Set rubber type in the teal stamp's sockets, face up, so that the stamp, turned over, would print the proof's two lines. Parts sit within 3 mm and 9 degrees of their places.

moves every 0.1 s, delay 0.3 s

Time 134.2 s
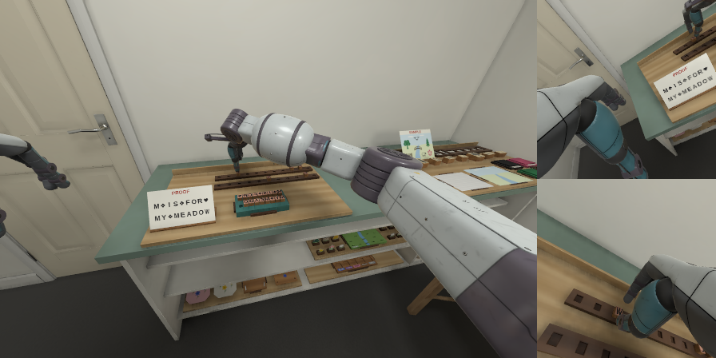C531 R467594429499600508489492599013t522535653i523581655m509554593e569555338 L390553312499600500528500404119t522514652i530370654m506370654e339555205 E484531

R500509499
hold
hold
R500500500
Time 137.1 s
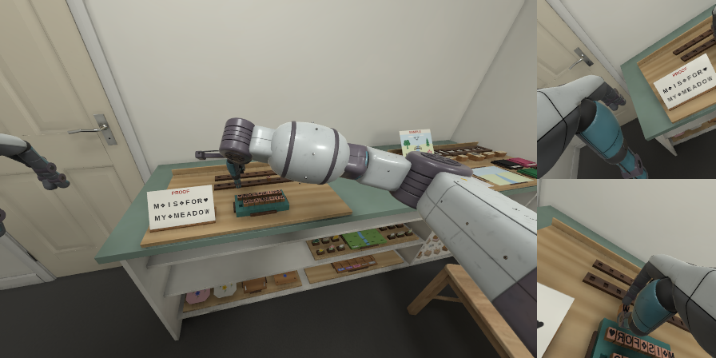C531 R476589382497599515489485598005t522539653i524575655m509555580e594556333 L390553312500600500528500404119t522514652i530370654m506370654e338555205 E484531

R502512485
R500509495
hold
R500502501
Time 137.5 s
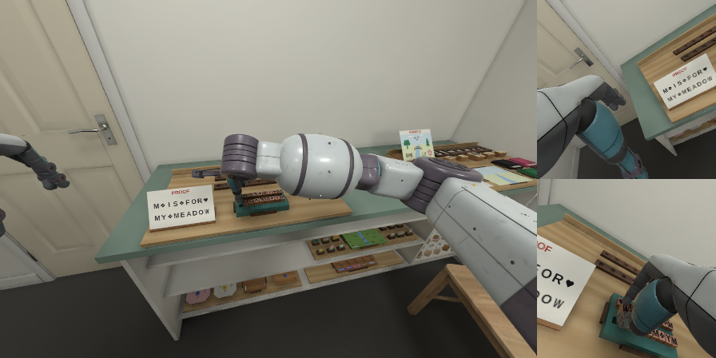C531 R478592370497599516489484598005t522539653i524575655m509555580e597558332 L390553312500600500528500404119t522514652i530370654m506370654e338555205 E484531

hold
hold
R500503500
R501506500
R501507500
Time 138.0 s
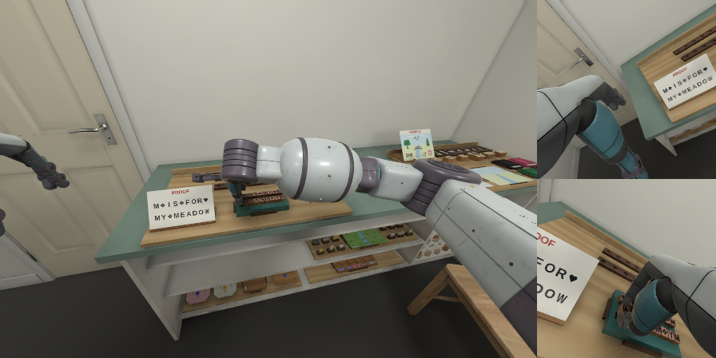C531 R478594370497599516489484598005t522539653i524575655m509555580e597559332 L390553312500600500528500404119t522514652i530370654m506370654e339555205 E484531

R500506500
R500505500
R500504500
R500502500
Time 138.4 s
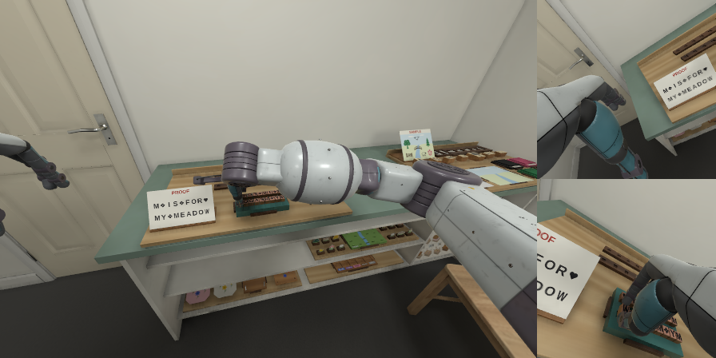C531 R478596370497599515489484598005t522539653i524575655m509555580e597561331 L390553312500600500528500404119t522514652i530370654m506370654e339555205 E484531

hold
hold
R500500499t501505499i501495499
Rt500499500i500499500
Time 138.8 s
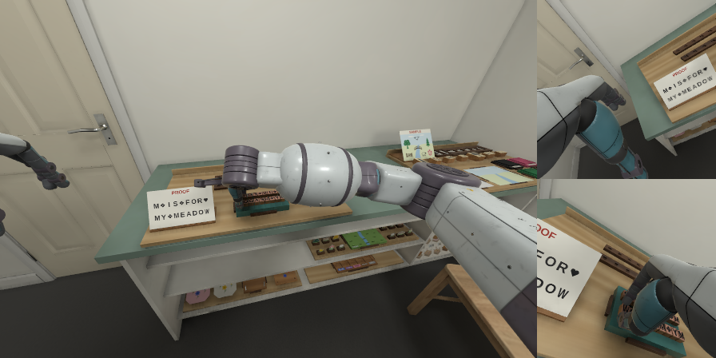C531 R478598370497599515489484598005t522539653i524575655m509555580e597561331 L390553312500600500528500404119t522514652i530370654m506370654e339555205 E484531

R500500499i500501500
Rt500499500
Rt500499500i500501500
Ri500501500
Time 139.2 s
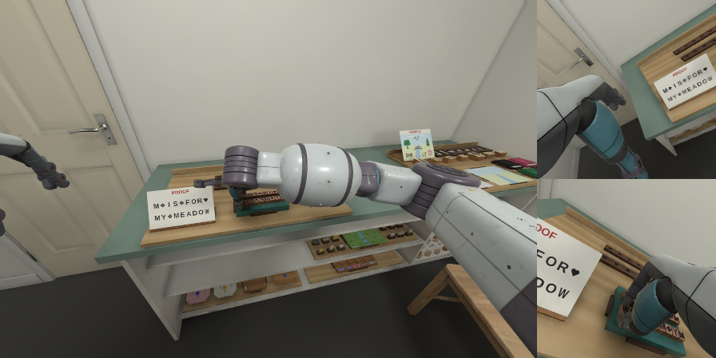C531 R478598369497599515489484598006t522539653i524576655m509555580e597561331 L390553312500600500528500404119t522514652i530370654m506370654e339555205 E484531

R500498500t500497500i499503500
R500496500
R500491500i499503500m500499504
R501486500i500502500m500500503
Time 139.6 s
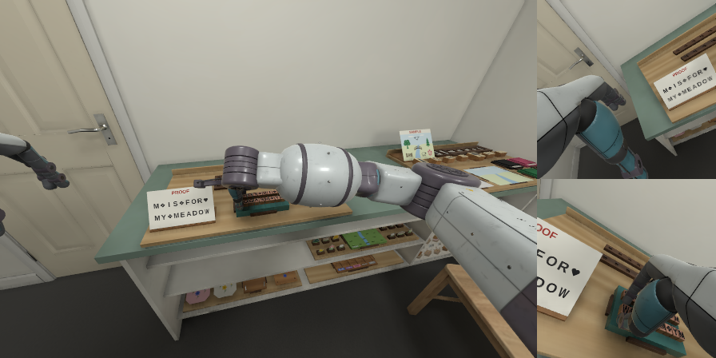C531 R478598369497599515489484598009t522537653i524577655m509555580e597561331 L390553312500600500528500404119t522514652i530370654m506370654e339555205 E484531

R507479501m500499509e505486500
R515474503499500499500m500500506
R527472505
R536473506498500500500m499500503
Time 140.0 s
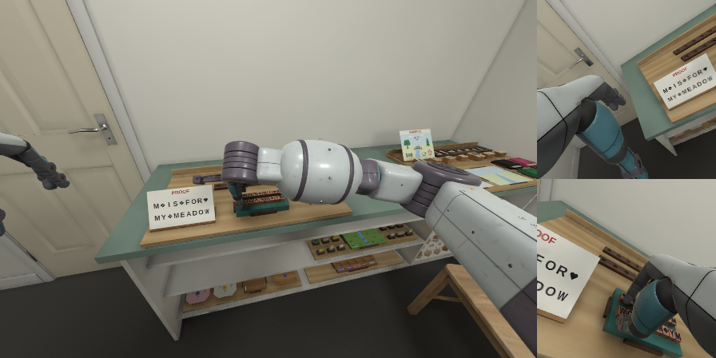C531 R479593369497599515489484598012t522535653i523581655m509555583e598558331 L390553312500600500528500404119t522514652i530370654m506370654e339555205 E484531

R543477508m499499504e538487484
R545479508498500500500m500500503e539486482
R546482508498500499500m500501503e539488480
R546484508e539491478
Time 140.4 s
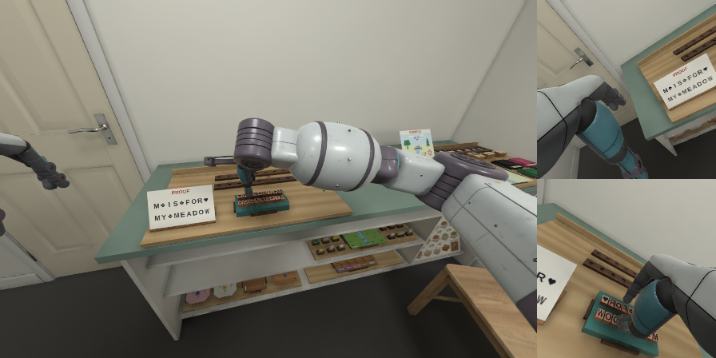C531 R490582371498599514489486598012t522535653i523581655m509554589e610553327 L390553312500600500528500404119t522514652i530370654m506370654e339555205 E484531

R546485509498500500500e537492477
R546486509e535493476
R541488508e529494478
R534490506499500499500
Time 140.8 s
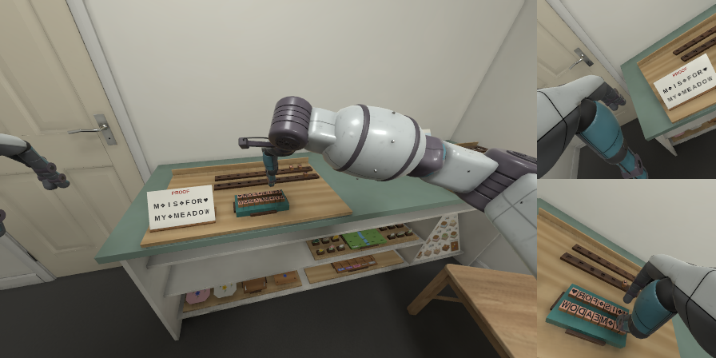C531 R509575375498599512489488599013t522535653i524581655m508554593e626549319 L390553312500600500528500404119t522514652i530370654m506370654e339555205 E484531

R523495504498500499500
R515496503
hold
hold
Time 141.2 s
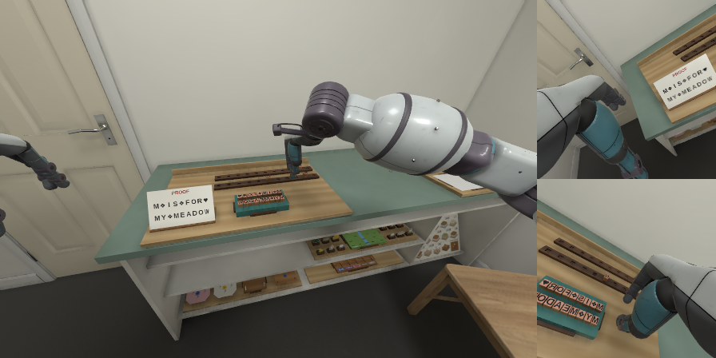C531 R525570377499599510488490599013t522535653i524581655m508555593e636547311 L390553312500600500528500404119t522514652i530370654m506370654e338555205 E484531

R500500500
hold
hold
hold
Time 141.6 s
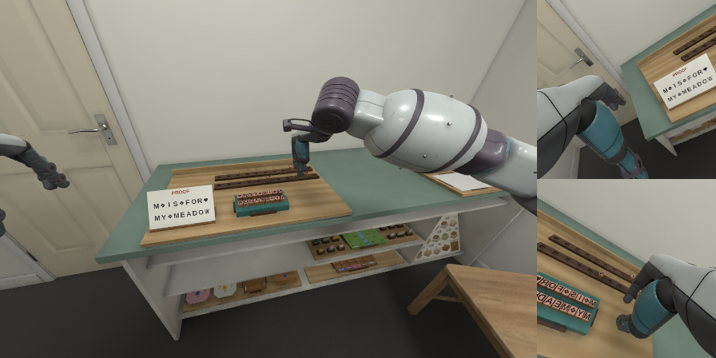C531 R528570378499600509489491599013t522535653i524581655m508555593e637547310 L390553312500600500528500404119t522514652i530370654m506370654e338555205 E484531

hold
hold
hold
hold
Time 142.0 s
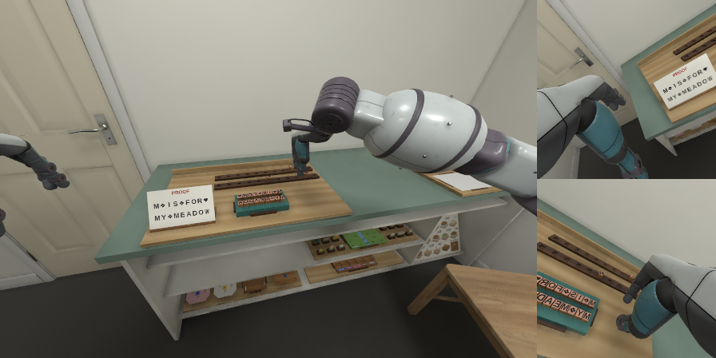C531 R528570378499600509489491599013t522535653i524581655m508555593e637547310 L390553312500600500528500404119t522514652i530370654m506370654e339555205 E484531

hold
hold
hold
hold
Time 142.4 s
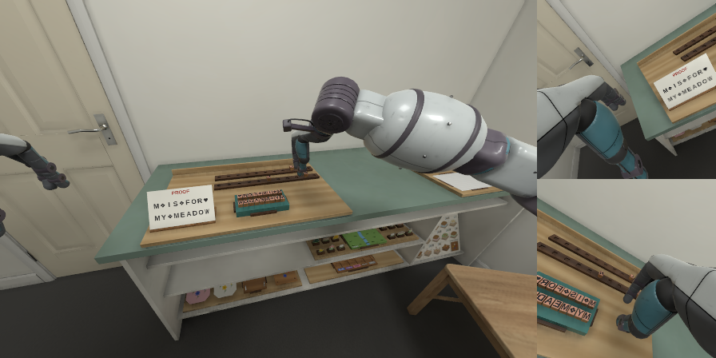C531 R528570378499600509489491599013t522535653i524581655m508555593e637547310 L390553312500600500528500404119t522514652i530370654m506370654e339555205 E484531

done
